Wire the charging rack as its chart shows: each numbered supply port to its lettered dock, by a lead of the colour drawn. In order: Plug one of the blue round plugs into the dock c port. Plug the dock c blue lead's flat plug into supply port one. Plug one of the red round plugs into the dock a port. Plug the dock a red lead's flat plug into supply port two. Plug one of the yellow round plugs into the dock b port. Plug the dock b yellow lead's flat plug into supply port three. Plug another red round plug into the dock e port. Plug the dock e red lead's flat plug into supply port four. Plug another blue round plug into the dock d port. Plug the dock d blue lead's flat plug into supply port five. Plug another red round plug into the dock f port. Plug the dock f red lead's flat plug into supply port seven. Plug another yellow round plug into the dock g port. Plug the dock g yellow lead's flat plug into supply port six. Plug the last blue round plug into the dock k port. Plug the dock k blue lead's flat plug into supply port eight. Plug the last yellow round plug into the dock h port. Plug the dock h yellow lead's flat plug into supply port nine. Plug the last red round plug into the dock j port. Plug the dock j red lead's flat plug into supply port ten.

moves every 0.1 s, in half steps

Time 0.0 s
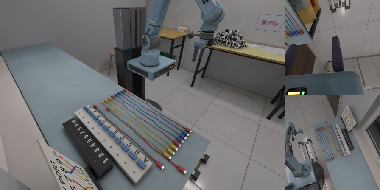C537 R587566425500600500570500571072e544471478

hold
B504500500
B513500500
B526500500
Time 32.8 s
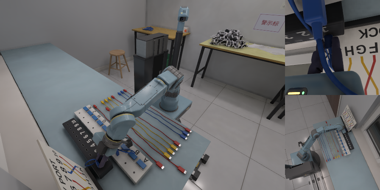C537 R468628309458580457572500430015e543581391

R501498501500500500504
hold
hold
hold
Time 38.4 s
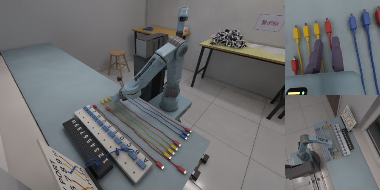C537 R466632421444562555570500572019e553554427

R476508521
R472514526
R475516523500498500500
R482518516
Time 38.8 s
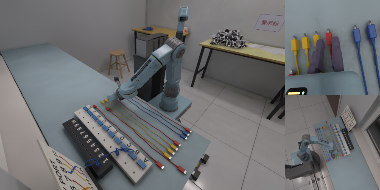C537 R460635427443561555570500572016e549555425

R492518509
R496516504
R496512504
R497508503
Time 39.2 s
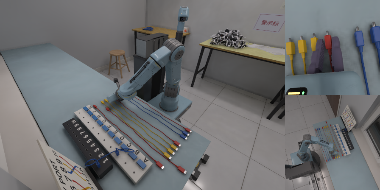C537 R459638428443561555570500572016e548556423

hold
hold
R500504500500500500492
R500504500500500500492
R499504501501500499492
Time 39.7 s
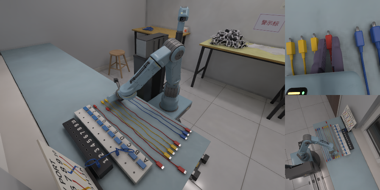C537 R459638428443561555569500572012e548556423

R499504501500500497488
hold
R500504500500500500500
R499500501
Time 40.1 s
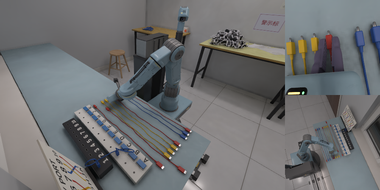C537 R459638428443561555569500572011e548557423

R497494503
R490482510497500497500
R480470520494500494500
R468462536490500490500
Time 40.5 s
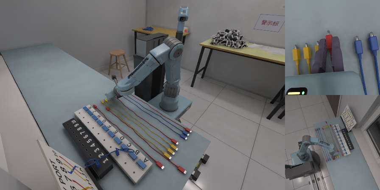C537 R456633431445565553569500572011e547555427

R454462547483500483500
R454462542477504480500
R469464517476508485500
R496466479474512489500
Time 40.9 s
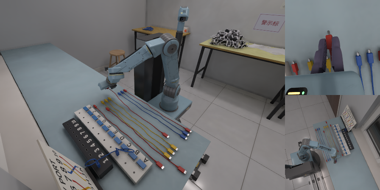C537 R448625437456579543573503569011e543553436

R519468440473518493500
R532470416473522499500
R539472406473524499500
R540474408473526499500
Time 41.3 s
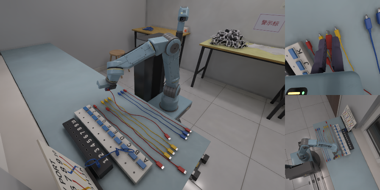C537 R455618419464588532583515554011e545553436

R540472405473526499500
R539472406473524499500
R537472408473524499500
R539472406473524499500
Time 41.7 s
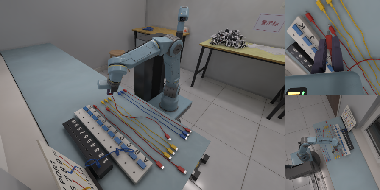C537 R464612398469593519591523533011e547553432

R540472405475524500500
R539472406475524500500
R536472406473524499500
R539476406472524500500
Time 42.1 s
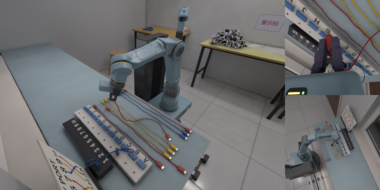C537 R472605377472596506596528510011e549555427

R546482408472524500500
R551488410473524499500
R553494412473524499500
R557498410472524500500
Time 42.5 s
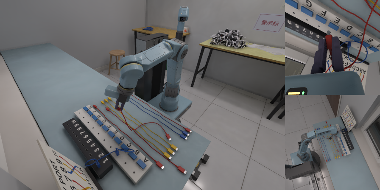C537 R484603357472596492595527487011e552556422

R557500413472524500500
R558500412473524499500
R557500413473524499500
R558500412472524500500
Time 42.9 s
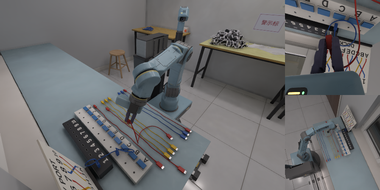C537 R497603338469592478591522464011e557558417

R556498412472524500500
R554500413473524499500
R551504416473524499500
R535514425473524502500
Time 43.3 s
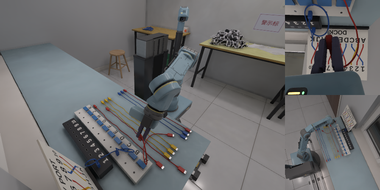C537 R508604319464587465582512444011e563562410

R511532435473524502500
R490550448476520499500
R476560459479516499500
R469562469486512500500
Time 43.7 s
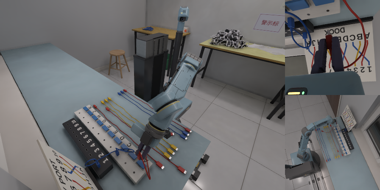C537 R506615308459580457573501432011e566567402

R471556475493508501500
R476544479497504500500
R484528487
R491514494
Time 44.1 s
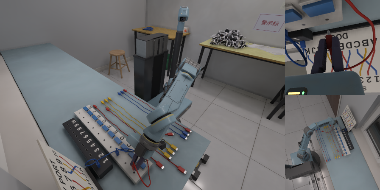C537 R501623304457579457571500430011e563572396

hold
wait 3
R500500500
R500502500
R500510500497500500500
